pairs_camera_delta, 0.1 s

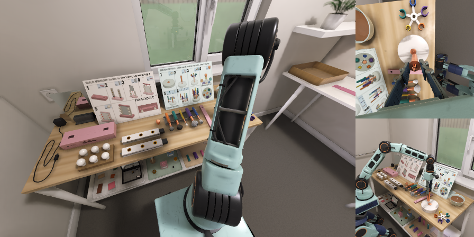R 327 -118 722, 0 68 73, 47 64 -60, 32. Base. Head -18 47. Camera 624, 0 -69 -73

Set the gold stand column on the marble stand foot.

position x=+0 y=+0 z=-1 rotation rx=+0.0 ry=+0.1 rz=+0.1 grip=-15 | base forward=+0 left=+0 turn_left=+0.0 | head pan=+0.1 tilt=+0.1
